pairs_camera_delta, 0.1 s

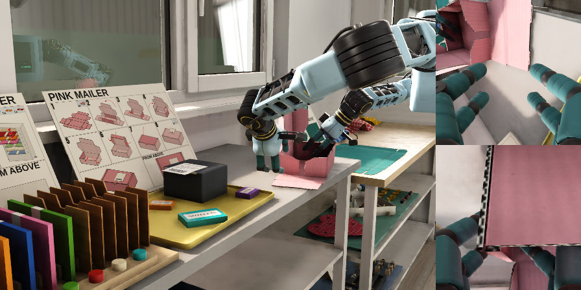R 311 16 1526, -59 70 40, -40 17 -90, 24, tips 19 -20 132, 19 20 131, -19 20 131, -19 -21 131. L 147 33 1169, 30 49 82, -25 87 -43, 45, tips 18 30 131, 19 -31 131, -19 -31 131, -19 31 131. Base. Camera 344, 0 -98 -19

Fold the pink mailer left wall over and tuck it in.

R: position x=+1 y=+0 z=-1 grip=+1 thumb thumb_x=+0 thumb_y=+0 thumb_z=+0 index index_x=+0 index_y=+1 index_z=+0 middle middle_x=+0 middle_y=+1 middle_z=+1 ring ring_x=+0 ring_y=+0 ring_z=+0 | L: position x=+1 y=+0 z=+0 grip=-1 thumb thumb_x=+0 thumb_y=+0 thumb_z=+0 index index_x=+0 index_y=+0 index_z=+0 middle middle_x=+0 middle_y=+0 middle_z=+0 ring ring_x=+0 ring_y=+0 ring_z=+0 | base forward=+0 left=+0 turn_left=+0.0
